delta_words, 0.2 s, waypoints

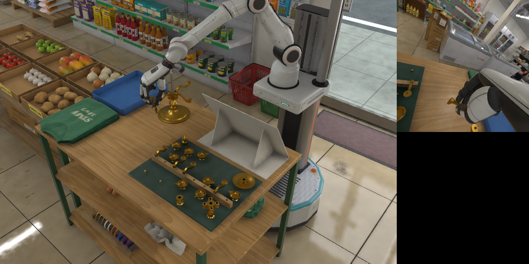R -227 1021 1580, -2 100 -4, -96 -3 -29, 3, tips 22 54 176, 33 78 178, 10 78 178, -14 61 79, -31 60 73. Base. Camera 2041, -1 61 79, 100 1 0

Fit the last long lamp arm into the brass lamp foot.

R left 15 up 9 away 29 tipaway 1 ccw 5 close 3t502517494i498492497m499491496r500500500l501500500 B500500500
